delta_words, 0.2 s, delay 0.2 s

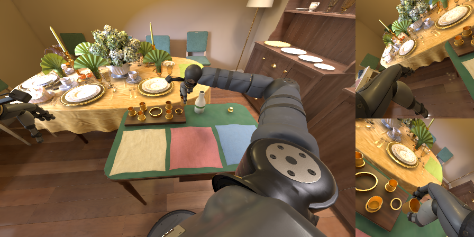R 37 410 572, 0 100 -1, -12 1 99, 31, tips 15 23 124, 24 69 125, 6 69 125, -10 42 56, -22 41 51. L -489 334 286, 0 100 0, 39 0 -92, 96, tips 15 12 123, 21 -106 124, 4 -106 125, -13 -107 122, -28 -104 102. Base. Head -38 45. Camera 1356, 0 71 71, 100 0 0

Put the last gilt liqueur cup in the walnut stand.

R left 30 down 24 away 15 cw 1 close 15t502518495i498489497m500491497r500500500l501499500 L right 0 B500500500
